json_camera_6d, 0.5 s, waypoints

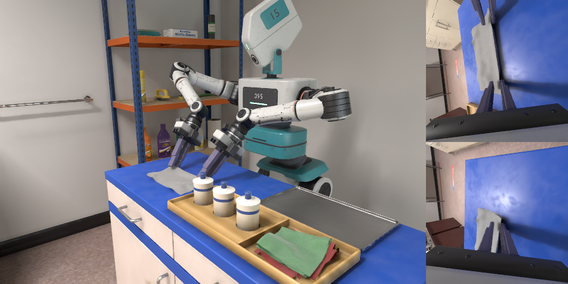R -154 92 1226, -37 88 -29, 62 47 63, 18. L -34 125 1081, -59 80 -3, 62 48 63, 18. Base. Camera 404, -1 -97 -24
{"right": {"position": [-0.154, 0.092, 1.226], "rotation": [-0.692, -0.055, 0.720, 0.619, 0.469, 0.630], "gripper": 0.018}, "left": {"position": [-0.034, 0.125, 1.081], "rotation": [-0.516, -0.355, 0.780, 0.618, 0.476, 0.626], "gripper": 0.018}, "base": [0.000, 0.000, 0.000]}

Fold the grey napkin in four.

{"right": {"position": [-0.146, 0.065, 1.234], "rotation": [-0.692, -0.055, 0.720, 0.619, 0.469, 0.630], "gripper": 0.018}, "left": {"position": [-0.017, 0.101, 1.080], "rotation": [-0.516, -0.355, 0.780, 0.618, 0.476, 0.626], "gripper": 0.018}, "base": [0.000, 0.000, 0.000]}
